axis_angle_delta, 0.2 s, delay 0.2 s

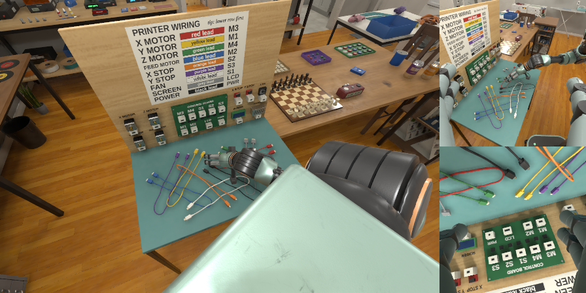R 429 -364 170, 66 -18 -73, 45 87 19, 110, tips 0 -64 146, 12 63 147, -12 63 147. L 431 127 612, 0 -96 -29, -100 0 0, 126, tips 0 75 145, 12 -74 147, -12 -74 147. Base. Camera 107 -53 803, 45 -42 -78, -68 -73 0

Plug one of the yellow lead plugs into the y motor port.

right position: 6.3 -2.1 -2.9; rotation: 0.00 0.00 -1.00 29.9; gripper: 8.5; thumb: 0.0 1.1 0.0; index: 0.0 -1.8 0.0; middle: 0.0 -1.8 0.0
left position: 0.1 0.1 -0.1; rotation: -0.93 0.37 -0.04 0.1
